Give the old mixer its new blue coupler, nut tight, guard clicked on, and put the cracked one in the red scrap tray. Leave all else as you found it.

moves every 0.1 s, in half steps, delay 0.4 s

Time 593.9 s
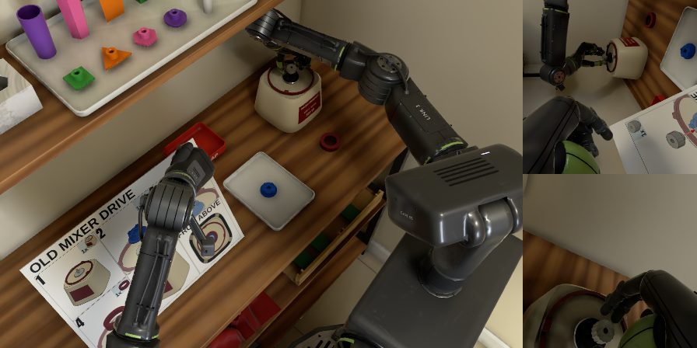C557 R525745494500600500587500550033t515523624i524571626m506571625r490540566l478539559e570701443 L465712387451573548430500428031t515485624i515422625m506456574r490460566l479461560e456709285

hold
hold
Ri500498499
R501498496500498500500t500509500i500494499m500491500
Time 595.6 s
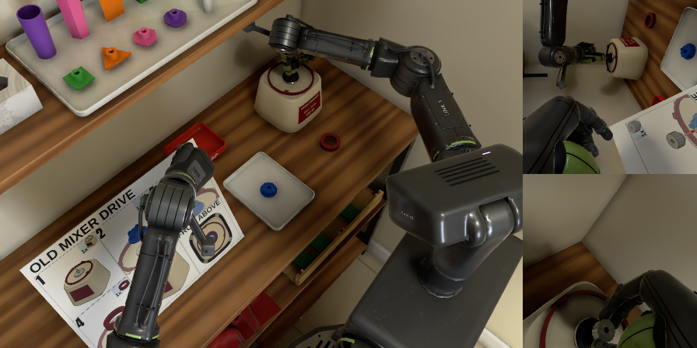C557 R525745494500600500535500594018t516530624i523563625m506562625r490540563l479539556e588701448 L465712387451573548430500428031t515485624i515422626m506456574r490460566l479461560e456709284

R499494497501404503500t499514496r500501497l500501498
R498494499501412503500e523502499
R499494497501418503500
R499494497502420501500m500492497r499501499l500501499
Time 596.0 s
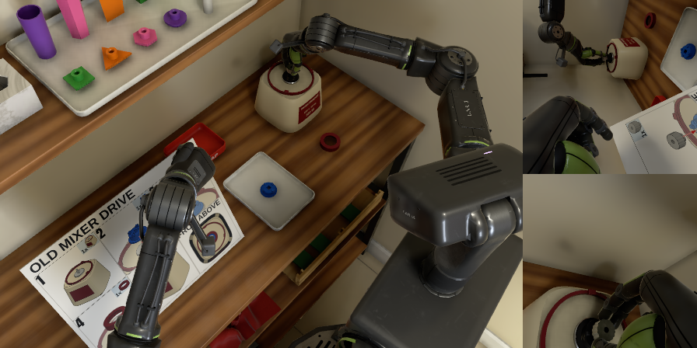C557 R525746494501600499457501590017t516531624i523563625m506563625r490540559l479540554e608702449 L465712387451573548430500428031t515485624i515422625m506456574r490460566l479461560e456709284

R499494497502418501500
R499494497501416503500
R499492497502416501500r500502499
R499490496502422501500
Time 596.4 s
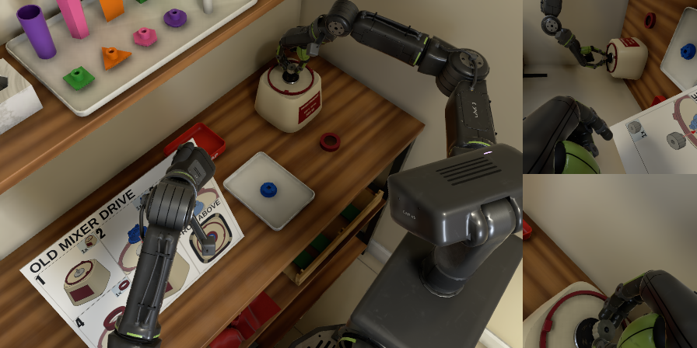C557 R525746494500600499411501545017t516531624i523563624m506563625r490541557l479541552e614703449 L465712388451573548430500428031t515485624i515422626m506456574r490460566l479461560e456709285

R499490496502450501500
hold
R500490494500496500500
hold
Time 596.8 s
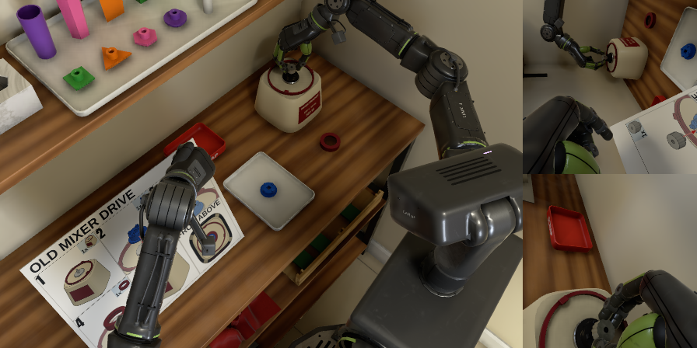C557 R525745495500600499401500484017t516531624i523563624m507563625r490542556l478542551e603705449 L465712388451573548430500428031t515485624i515422626m506456574r490460566l479461560e456709284

R499492496t498514495
hold
hold
R499494496502502501500t499511497i500497499m499494497
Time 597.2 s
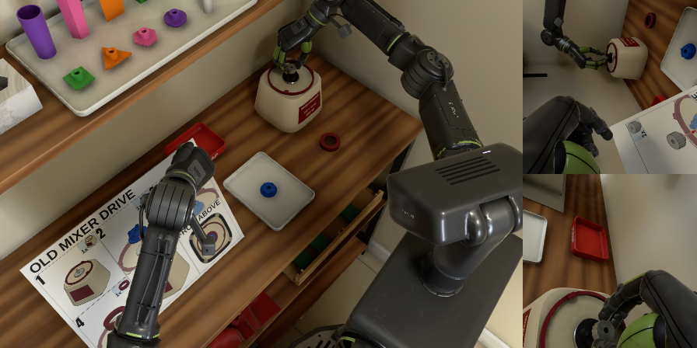C557 R525745495500600499405499469017t516531624i523563624m507563625r490543556l478542551e596705449 L465712388451573548430500428031t515485624i515422625m506456574r490460566l479461560e456709284

R499496496502510501500t500504499i500499500m500498499
R501496496500538500500t500499500i500501500m500501500e548498501
R501496496500568500500t500497500i500504500m501504500
R503496497500580500500t501496500i500506500m500506500
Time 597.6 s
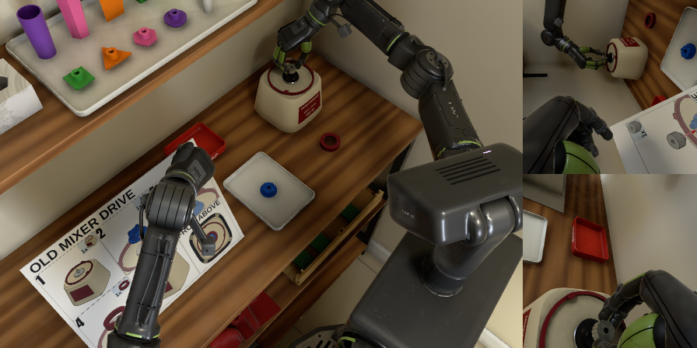C557 R525745494500600499405500469018t515530624i523563624m507562625r490543556l478542551e595705449 L465712388451573548430500428031t515485624i515422626m506456574r490460566l479461560e456709284

R503498497498582499500t501494500i500507500m500508500r500498504l500499501
R501498496497582501500i500504501r500499503l501498505
R499500496497584501500t500498500m500503500r500498507l500499504
R499498496499584502500r500500504l500499503
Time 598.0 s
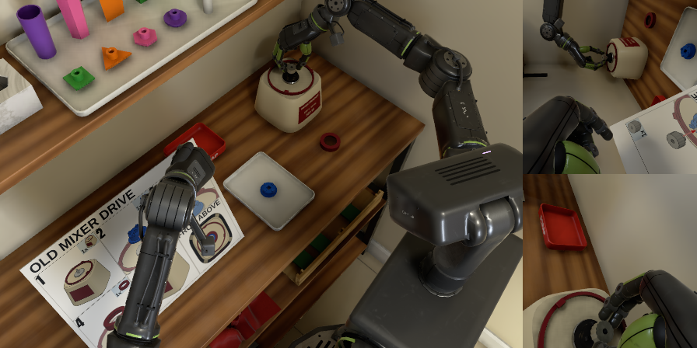C557 R525745494500600500400500505023t515527624i523565624m507565625r490543556l478542551e605705449 L465712387451573548430500428031t515485624i515422625m506456574r490460566l479461560e456709284

R499498496500584500500r500500504l500500502
R499498497498592499500r500500502
R501498498498600499500r500500502l500500502
R501498498498606499500r500500502
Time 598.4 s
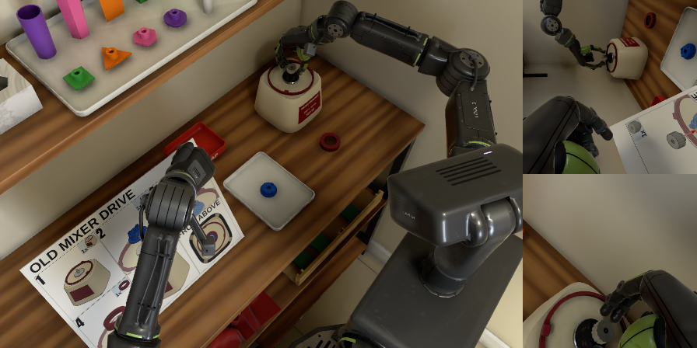C557 R525745494500600499422500562034t516523624i524571625m507571625r490541561l478540555e614703449 L465712387451573548430500428031t515485624i515422626m506456574r490460566l479461560e456709284

R501498498498608499500t499500500r500500502l500500502e406488499
R501498496499576497500i500501500r500499501
Rr500499501l501500501
hold
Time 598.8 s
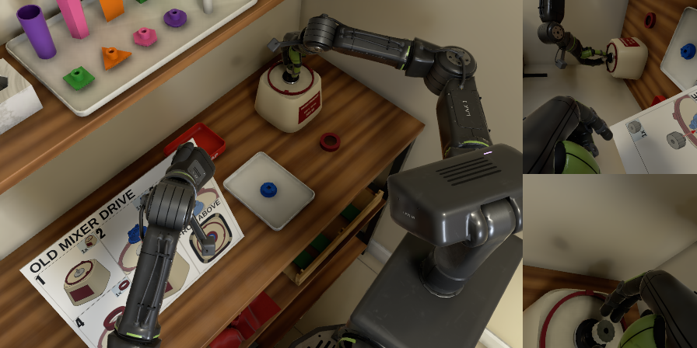C557 R525745494499600500482500598033t516523624i523570625m507571625r490541564l478540557e607702449 L465712387451573548430500428031t515485624i515422625m506456574r490460566l479461560e456709285

R503496497500502500500
Rl500499501
hold
Rt500503500i500496500m500496500
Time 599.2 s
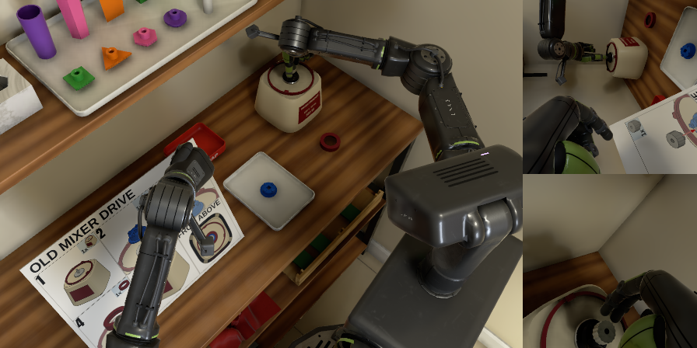C557 R525745494500600500525500597034t515523624i524571625m507571625r490540566l478540559e594701449 L465712387451573548430500428031t515485624i515422626m506456574r490460566l479461560e456709285

R501498496500498500500t500504500i500495500m500495500
R501498496500496500500t500504500i500495500m500495500
R503498497500494500500t500504500i500495500m500495500
R501498498500494500500t500504500i500495500m500495500
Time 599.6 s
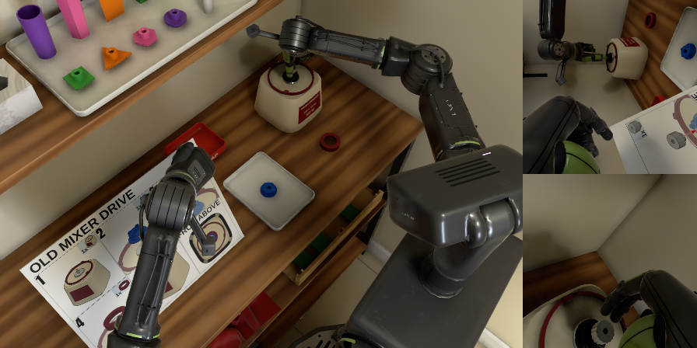C557 R525745494500600500526500597034t515523624i524571625m507571625r490540566l478539560e594701449 L465712387451573548430500428031t515485624i515422626m506456574r490460566l479461560e456709285

R501498498500492500500i500496500
R501496498500486500500t500501500i500499500m500499500
R501496498500456500500t501506499i500497499m500498499r500500498l501501499
R501498496502418501500t501512497i499494498m499495498r500500497l501500497
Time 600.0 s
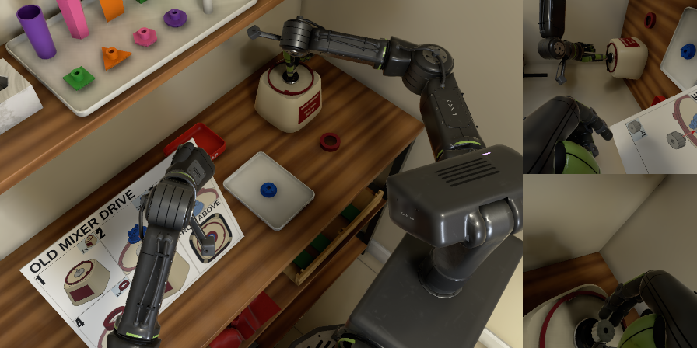C557 R525745494500600500523500597022t515528624i524565626m507565625r490540566l478539560e595701449 L465712387451573548430500428031t515485624i515422625m506456574r490460566l479461560e456709285

R501496496502398501500t501515495i499493497m499494497
R501496496502396501500t501515495i499492497m500493497r500500497l501500497e564506496
R501496498502404501500r500500497l501500497
R501494498501410503500i498490497m500492497r500500497
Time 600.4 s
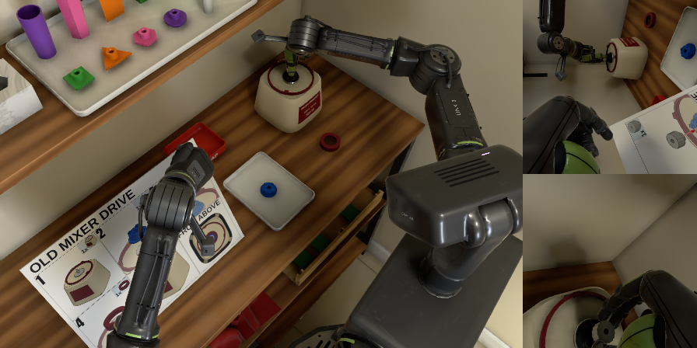C557 R525745494500600499498501600019t515529624i524563625m507563625r490540565l479539559e599701449 L465712387451573548430500428031t515485624i515422626m506456574r490460566l479461560e456709285

R499496497501416503500t500515496r500500497l500500498
R501496498501416503500i498491498r500500497l500500498
R501496498502418501500
R501496498502418501500m500493497r500501498l500501498
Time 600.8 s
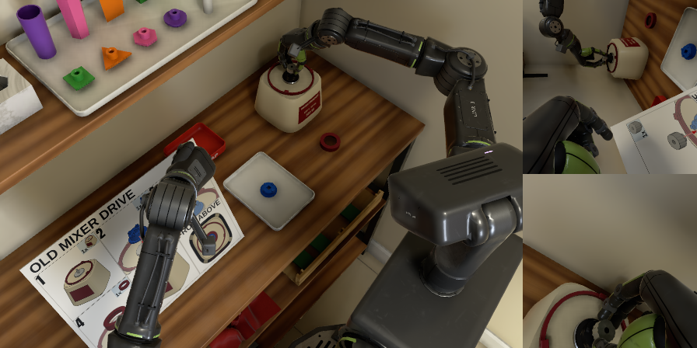C557 R525745494501600500430501571017t516531624i524563625m507562625r490540561l479539555e613703449 L465711388451573548430500428031t515485624i515422625m506456574r490460566l479461560e456709284

R501496498502416501500
R501494498502420501500t500514496m500494498
R499494496502448501500t500513496i499492497r499501499l500501499
R499494496501480498500t500512497m500495498
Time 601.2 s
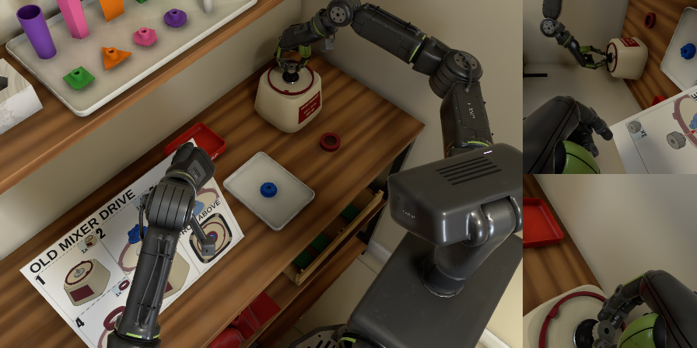C557 R525745494500600500401500516017t515531624i524562625m506561625r491540558l479539553e611705449 L465712387451573548430500428031t515485624i515422625m506456574r490460566l479461560e456709284

R501496496501496498500i499493498r500501499l500501499
Rt500508498i499496499m500497499r500501499l500501499
R501496496
R501490496t500508498r500502499
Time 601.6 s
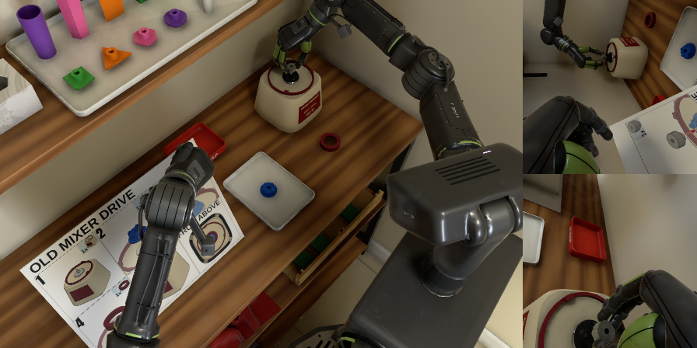C557 R525745494499600499405499469017t515530624i524562625m506562625r490541557l479541552e596705449 L465712388451573547430500428031t515485624i515422625m506456574r490460566l479461560e456709284

R501482496t500507498e496488501
R500476494e498484499
R501472490502500501500
R496468467506502502500t501508498
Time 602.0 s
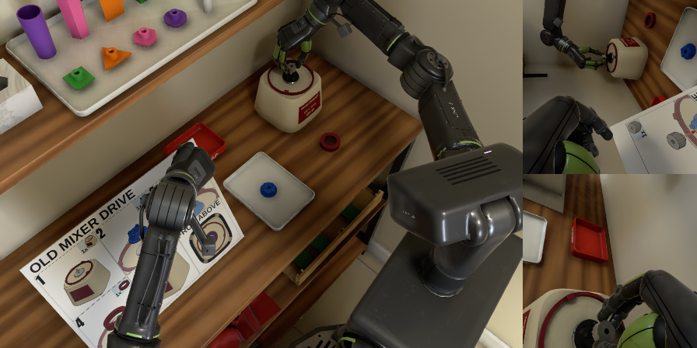C557 R525744494500600499405500469018t515530624i524562625m506562625r490542556l478542551e595705449 L465712388451573548430500428031t515485624i515422626m506456574r490460566l479461560e456709284

R491470443510504503500t501510497m500496498
R488468420513506504500i499495498
R484468407515506505500t501511497i499494498m500495498
R481468395518506504500t501513497i499493498m499494498
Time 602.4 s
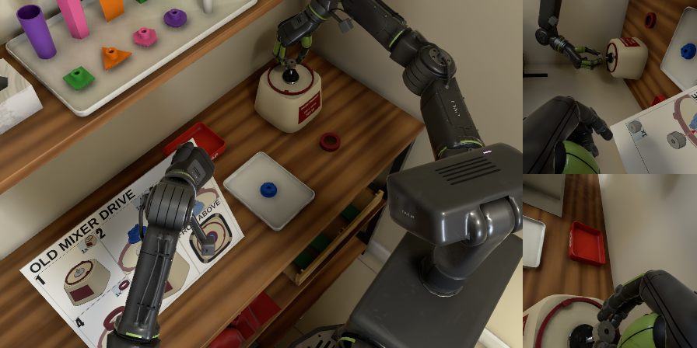C557 R525740493499600501405500469018t514530624i524562625m506562625r490543556l478542551e596702449 L465711388451573548430500428031t515485624i515422625m506456574r490460566l479461560e456709284

R479464382520506504500t502515495i498492497m499493497e538482493
R477462375521506507500t502516495
R478462373521506507500i498491497m500492497
R478464373522508505500
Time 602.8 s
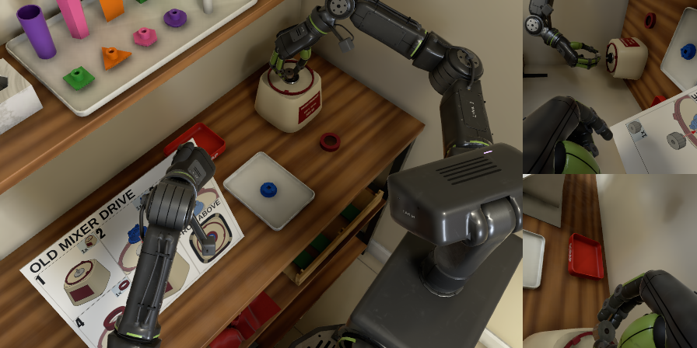C557 R522733476497599512404500473017t514530624i524562625m507562625r490543556l478542550e610703449 L465711387451573548430500428031t515485624i515422625m506456574r490460566l479461560e456709284

R477464375520508504500t501516495
R477462377520508504500
R477456377522508503500e417456503
R478450379522508503500e399440493
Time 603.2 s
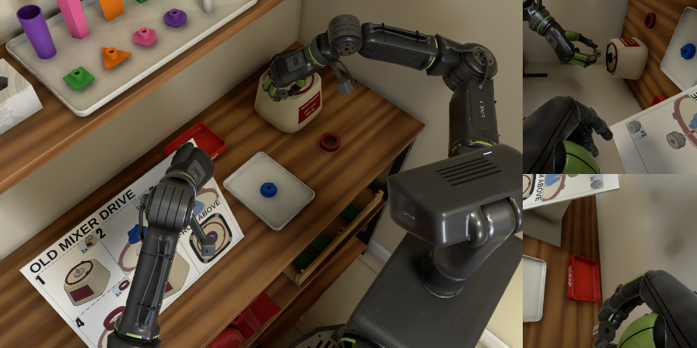C557 R517726450494596529402500478016t515531624i523562625m506562625r490543556l478542550e616699448 L465712387451573548430500428031t515485624i515422625m506456574r490460566l479461560e456709284

R479446382520508502500e388432481
R480442384520508502500e379422463
R482442387521508500500e379416444
R483446398521506500500e396418433
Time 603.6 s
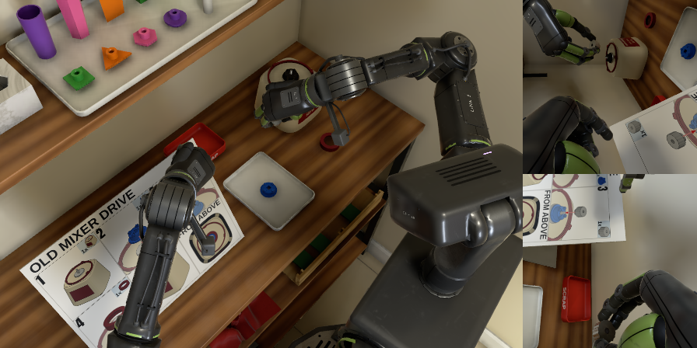C557 R512716424493589545401500484016t515531624i523562625m506562625r490543556l478542550e603692449 L465712388451573547430500428031t515485624i515422625m506456574r490460566l479461560e456709285

R487456416516504501500e428422431
R493470443510504501500e463436446
R500486475e488468473
R503496497500500500500
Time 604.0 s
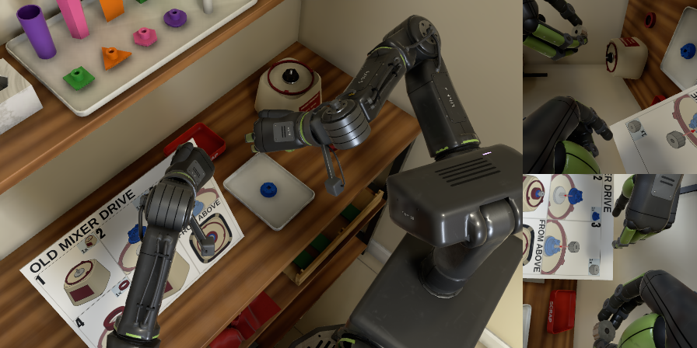C557 R508704400494580560400500490016t515531624i523562625m506562625r490543556l478542550e578675440 L465712387451573548430500428031t515485624i515422626m506456574r490460566l479461560e456709285

hold
hold
hold
hold
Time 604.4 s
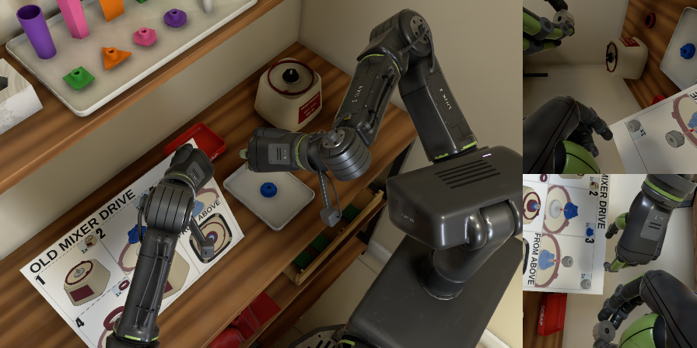C557 R506699390495576565400500493016t515531624i523562625m506562625r490543556l478542550e568662429 L465712387451573548430500428031t515485624i515422625m506456574r490460566l479461560e456709285

hold
R504498501
hold
hold
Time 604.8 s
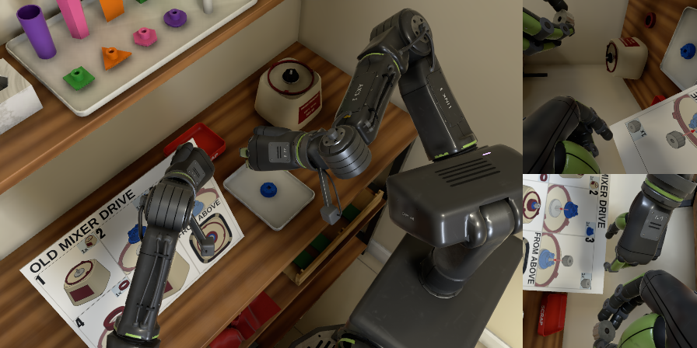C557 R506699391495576565400500492016t515531624i523562625m506562625r490543556l478542550e568662429 L465712387451573548430500428031t515485624i515422625m506456574r490460566l479461560e456709285

hold
B500499499
B501494491
B501484476
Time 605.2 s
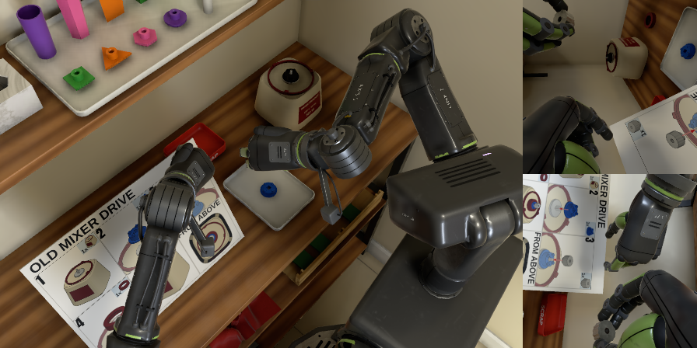C557 R506699391495576565400500492016t515531624i523562625m506562625r490543556l478542550e568662429 L465712387451573548430500428031t515485624i515422625m506456574r490460566l479461560e456709285

B501472460
B502463447
B502458438
Rt500516496 B502457437
B501460442
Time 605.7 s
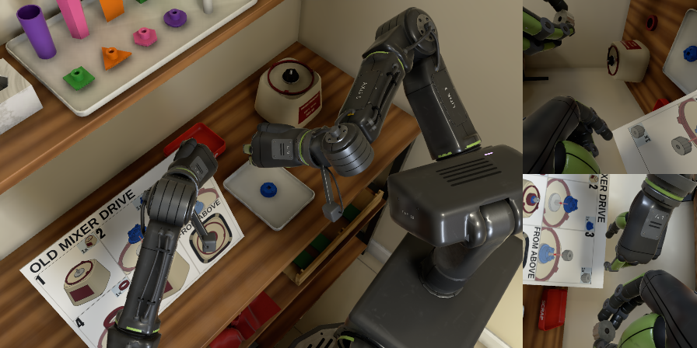C557 R509699394497575566400500496016t515531624i523562625m506562625r490543556l478542550e574662432 L468712392453573550428501431031t515485624i515422626m506456574r490460566l479461560e456709291

B501468452
B501478466
Rt500513496i499493498m500494497 B501490484
Rt500511497i499494499m500494498
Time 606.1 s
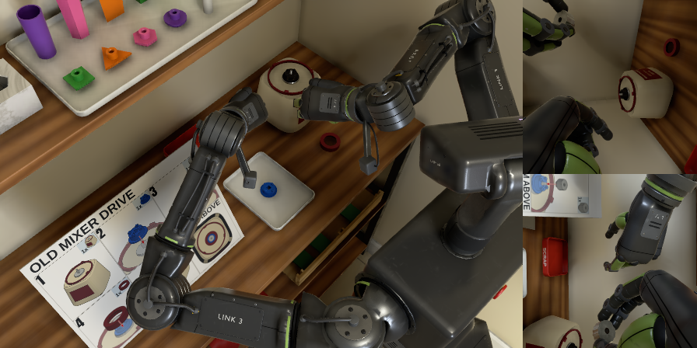C557 R536699422509576564401500514016t515531624i523562625m506562625r490543556l478542550e605662445 L495712427462573557417500445031t515485624i515422626m506456574r490460566l479461560e464709328

Rt500510497m500495498
hold
Rt501508497i499495498m500496498
Rt501507498i499496499
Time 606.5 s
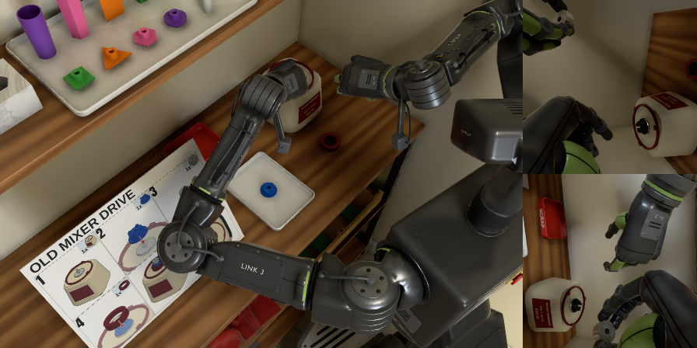C557 R554699433515576563403499524017t514531624i523562625m506562625r490543556l478542550e623662449 L513711442468573560411499454031t515485624i515422625m506456574r490460566l479461560e471709347

Rt501508498l500500501
Rt501512497i499494498m500495498r499500501
Rt502516495i499491497m500493497
hold
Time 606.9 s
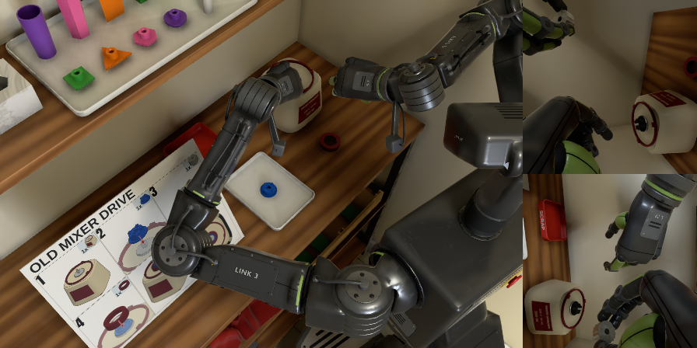C557 R551699432516576563403500524017t513530624i523562625m506562625r490543556l478542550e623662449 L511712441469573561411500454031t515485624i515422626m506456574r490460566l479461560e471709347

Ri499492498r500500499 E501500
E514501
E542504
E575507
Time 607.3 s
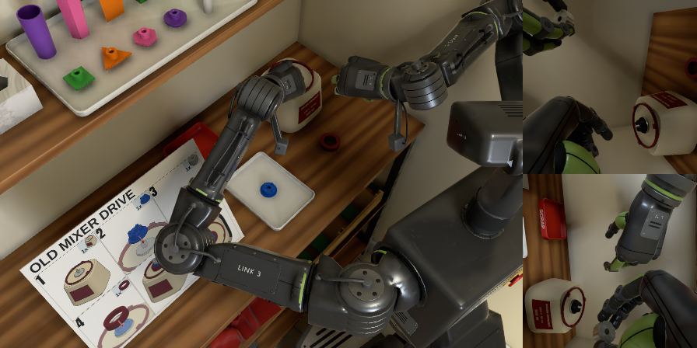C557 R552699432515576563403500524017t514530624i523562625m506562625r490543556l478542551e623662449 L512712442468573560411500454031t515485624i515422626m506456574r490460566l479461560e471709347

E602509
E612510
E602509
E574506
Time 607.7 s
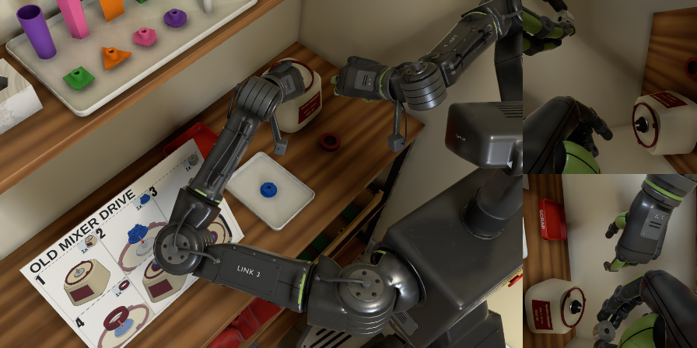C557 R552699432515576563403500524016t514531624i524562626m506562625r490543556l478542551e623662449 L511712442468573560411500454031t515485624i515422625m506456574r490460566l479461560e471709347

hold
hold
hold
hold
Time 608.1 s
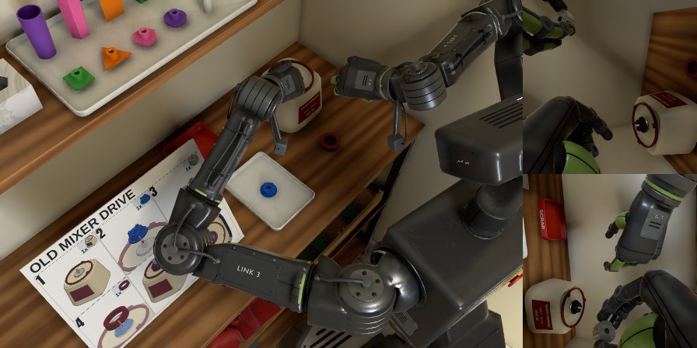C557 R552699432515576563403500524016t514531624i524562626m506562625r490543556l478542551e623662449 L511712442468573560411500454031t515485624i515422625m506456574r490460566l479461560e471709347

hold
hold
Rt503515496i498491497m500493498l501500499
L506504512
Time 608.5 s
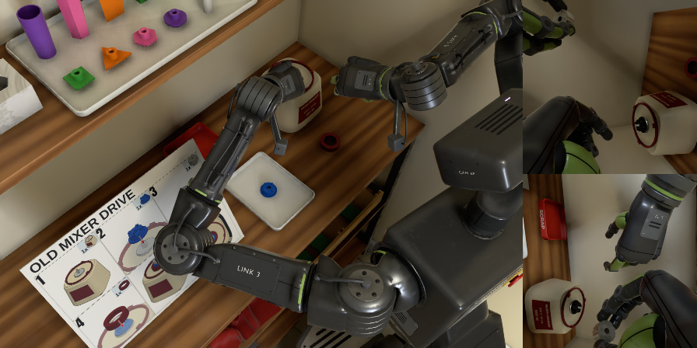C557 R552699432515576563403500524016t514531624i524562626m506562625r490543556l478542551e623662449 L511712442468573560411500454031t515485624i515422626m506456574r490460566l479461560e471709347

L513516535502500501500
Rt501513496i498492497m500494497 L521530561
Rt501510497i499494498m500496498 L529542584503498502500
Rt500508498i499495498m500497499 L532546597
Rl500500501 L534548601505498504500
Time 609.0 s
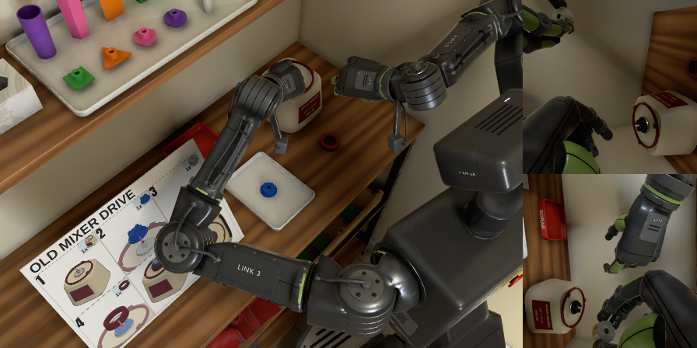C557 R552699432515576563403500524017t515530624i524562626m506561625r490543556l478542551e623662449 L512712444468573561411500454031t515485624i515422625m506456574r490460566l479461560e471709348

Rt501510498i499494498 L534550601
L534550598506500502500
Rt501511497m500496498 L532548594506500502500
Rt501510497 L528546586506498502500
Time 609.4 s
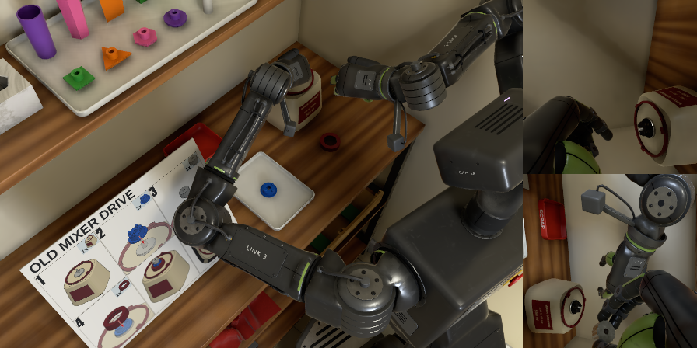C557 R552699432515576563403500524017t515530624i524562625m507562625r490543556l478542550e623662449 L517722463467572561412500453031t515485624i515422625m506456574r490460566l479461560e478713361

L521540566
L514530538503500502500
L505516516
Rt501512497i499493498
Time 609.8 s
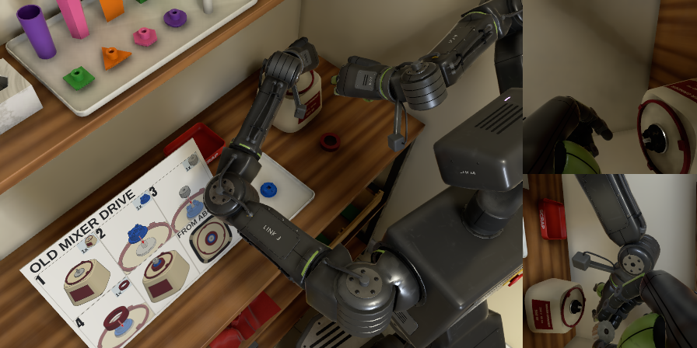C557 R552699432515576563403500524017t515530624i524562625m507562625r490543556l478542551e623662449 L524734485465569563412500452031t515485624i515422625m506456574r490460566l479461560e490717376

Rm500495498 L500498497
hold
hold
hold
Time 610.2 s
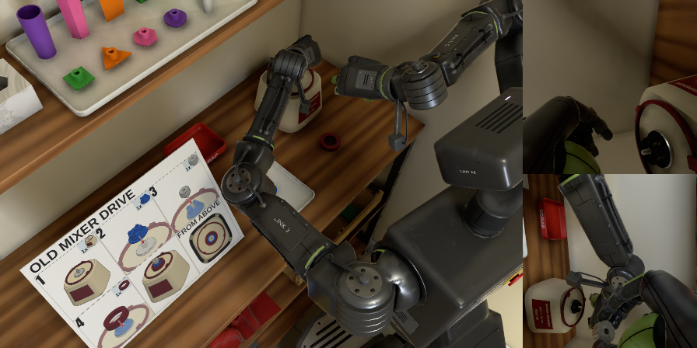C557 R552699432515576563403500524017t515530624i524562625m507562625r490543556l478542551e623662449 L526740494464568564412499452031t515485624i515422625m506456574r490460566l479461560e498719383

hold
L502498497
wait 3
L500508497
L498522499501500498500
L497532498
